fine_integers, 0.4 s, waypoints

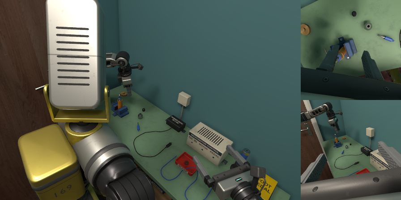R 335 -255 299, 34 94 -7, 94 -33 10, 110. L 408 341 185, 21 7 -98, -43 -89 -15, 49. Base. Camera -71 -407 766, 53 61 -59, 79 -62 6
33451,-25505,29901,-14885,-11616,-14850,11000,40763,34136,18502,-29346,6889,-2816,4925,0,0,0

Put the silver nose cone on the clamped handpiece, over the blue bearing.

33487,-25519,29918,-14864,-11624,-14843,11000,43585,28888,11302,-29108,6204,-4776,4918,5,2,1
